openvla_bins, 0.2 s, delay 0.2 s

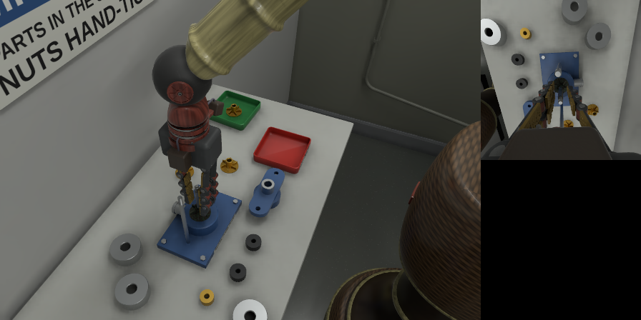R -82 73 719, -1 68 73, -91 -31 28, 28. Camera 670, 0 -68 -73

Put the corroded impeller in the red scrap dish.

128 128 128 128 128 128 54
